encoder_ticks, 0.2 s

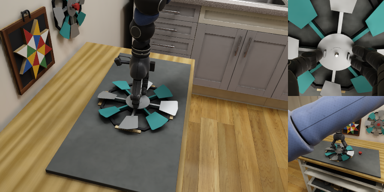R joints -12 114 -3 121 -65 11 -114, 520 -612 57, -1 0 -100, -52 -86 0, 60, tips 0 -39 177, 15 43 178, -15 44 178. Torso joints 576. Base. Camera 804 35 609, -34 -72 -61, -92 38 7
1909,3340,2010,3421,1312,2178,755,60,0,-39,177,15,43,178,-15,44,178,576,0,0,2048

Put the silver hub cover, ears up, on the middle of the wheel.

1909,3339,2009,3421,1313,2178,754,65,0,-46,177,15,46,178,-15,47,178,576,0,0,2048
